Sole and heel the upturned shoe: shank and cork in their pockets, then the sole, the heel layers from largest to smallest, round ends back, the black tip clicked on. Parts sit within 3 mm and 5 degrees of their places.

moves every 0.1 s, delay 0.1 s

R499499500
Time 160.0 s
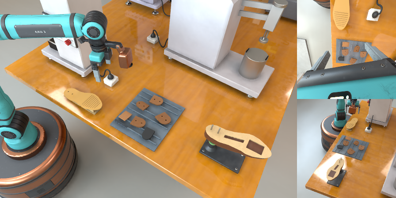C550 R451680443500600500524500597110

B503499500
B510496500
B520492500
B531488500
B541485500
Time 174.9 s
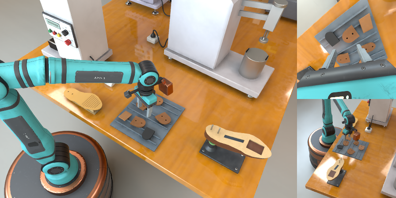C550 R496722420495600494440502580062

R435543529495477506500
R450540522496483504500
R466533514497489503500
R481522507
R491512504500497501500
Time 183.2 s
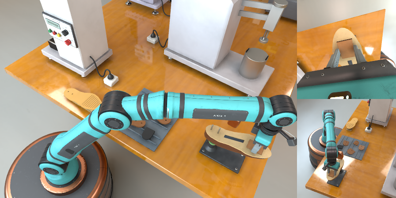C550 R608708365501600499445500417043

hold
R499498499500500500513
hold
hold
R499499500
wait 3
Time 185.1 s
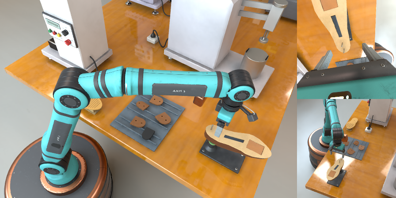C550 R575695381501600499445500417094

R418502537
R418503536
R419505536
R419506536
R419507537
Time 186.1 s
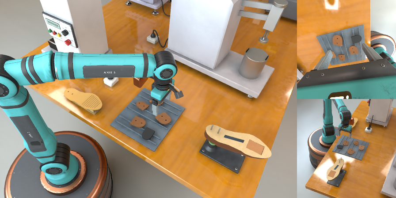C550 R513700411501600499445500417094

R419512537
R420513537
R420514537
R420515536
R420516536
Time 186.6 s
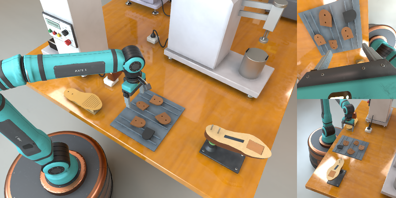C550 R483705425501600499445500417094

R420517536
R421518536501500501500
R421519537
R421519536
R423520536
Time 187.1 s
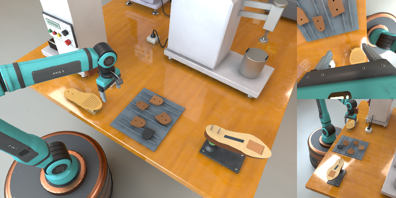C550 R454712438502600499445500417094

R425521534
R428522533
R431523533
R432524532
R433527532
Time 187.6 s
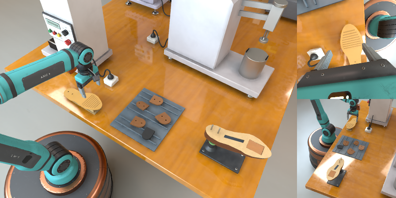C550 R427720451502600499444500417094

R433531532
R435537531
R443539528
R458537521
R473529513
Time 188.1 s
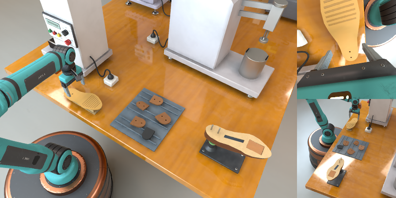C550 R403732462502600499445500417094

R486518507
R494509504
hold
hold
hold
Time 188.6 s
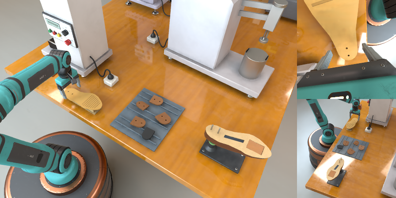C550 R397740465501600500445500417094

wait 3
R499500501
hold
hold
R500507501
R500514500
R499518500
R499517500
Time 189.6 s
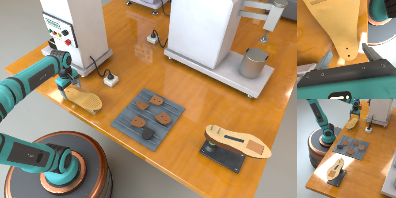C550 R397742466501600500445500417094

R499512500
R499509500
hold
hold
hold
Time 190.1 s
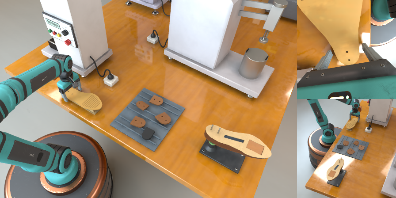C550 R397747466501600500445500417094

hold
R500499500500501500460
R500499500500501500460
R500499500500500500460
R499499501500500500460
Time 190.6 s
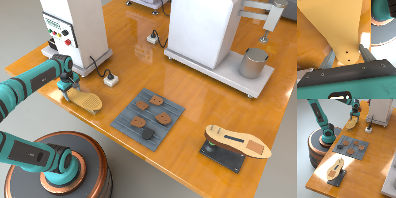C550 R397747466501600500444500417074

R500497500500500500490
R506486498500500500490
R514472494500500500490
R529460487
R544454480
R556455475
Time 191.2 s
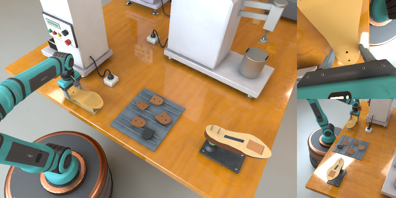C550 R400741464500600500444500417074

R562459472
R566463471
R568467470
R570469469
R572471469
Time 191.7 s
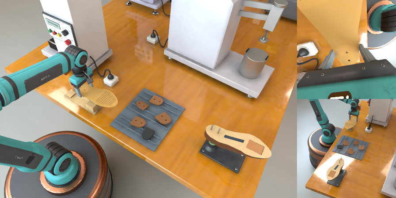C550 R419727456499600501444500417074

R573473468
R574474467
R575475466
R576476466
R576478466
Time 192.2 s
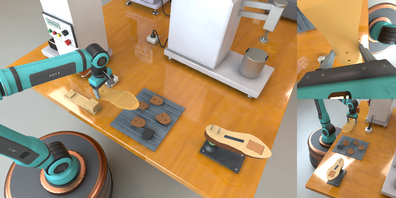C550 R448716443499600501444501417074

R576479466
R576480466
R576481466
R577482466
R577483466
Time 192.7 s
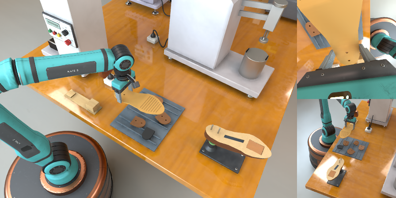C550 R474709432499600501444501417074

R577483466
R577484465
R577485465
R577486465
R577488465
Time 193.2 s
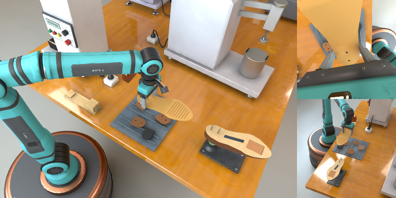C550 R505702418500600501444500417074

R577489466
R578490465
R578491466
R578493465
R577495465
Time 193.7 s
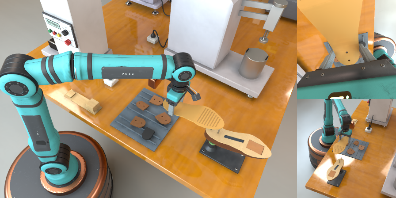C550 R534698405500600500444500417074

R577497465
R577500466
R574506467
R570513469
R555518474
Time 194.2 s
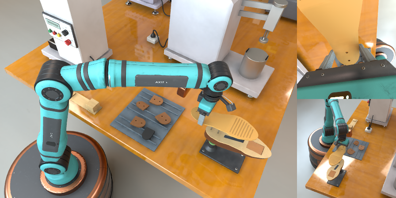C550 R562697393500600500444500417074

R538520482
R520516490
hold
hold
R500501499499500499500
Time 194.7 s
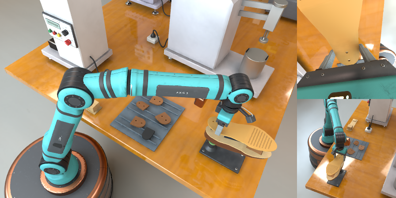C550 R577704386500600500444500417074

hold
hold
R499501499
R499505499
R499508499
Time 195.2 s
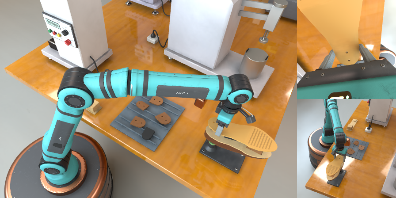C550 R578705386500600499444500417074

R499509499
R499510499
R499513499
R499515499
R499517499
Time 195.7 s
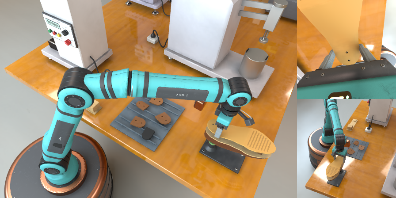C550 R578708386501600499444500417074

R499516500
R499516500
R499513500
R499509499
R499504499
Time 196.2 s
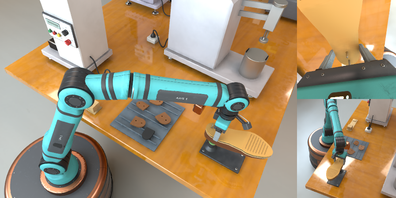C550 R578716386500600499444500417074

hold
hold
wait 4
R498498498
hold
hold
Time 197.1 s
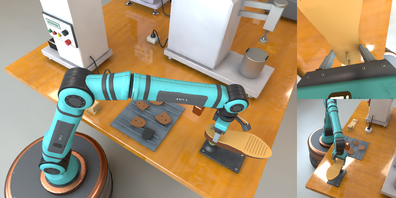C550 R578717386500600499444500417074

R499498499500499500513
hold
hold
hold
hold
hold
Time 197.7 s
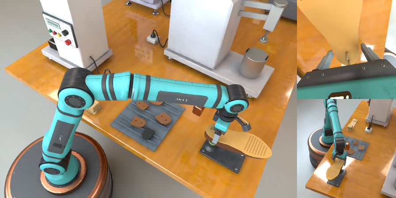C550 R578717385500600499445500417087

R490490506500502500500
R479483513499504500500
R463482525497507500500
R450488535496509501500
R442498542495510501500
R438506545495511502500
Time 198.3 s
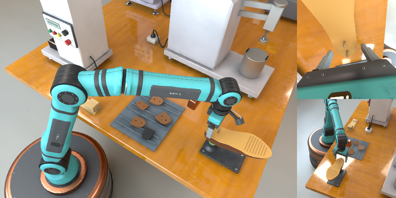C550 R572713390500600498441498419087

R437512545495511502500
R436516545495511503500
R437521544496511503500
R437524544496510503500
R439529543496510503500
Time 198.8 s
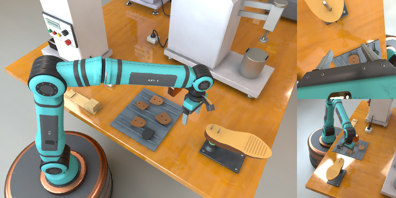C550 R547717408497599490430491429087

R441532542496510503500
R445538538496509503500
R452542533497508503500
R465539524498506502500
R477532515
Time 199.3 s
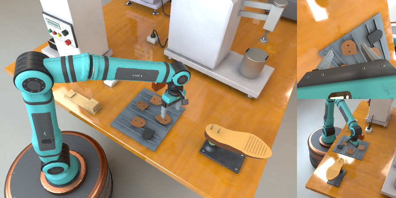C550 R526730424492599485422484439087

R488520507
hold
R497503501
hold
hold
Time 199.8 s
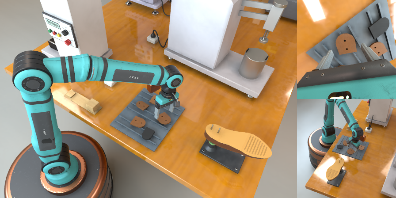C550 R521739428490598485420483442087

hold
R498505498500500500497
R498511497
R497515497
R498514497
R498511498
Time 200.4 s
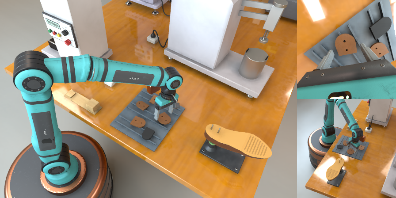C550 R520741427490598485420483442084

R498507498
hold
hold
hold
R499499499
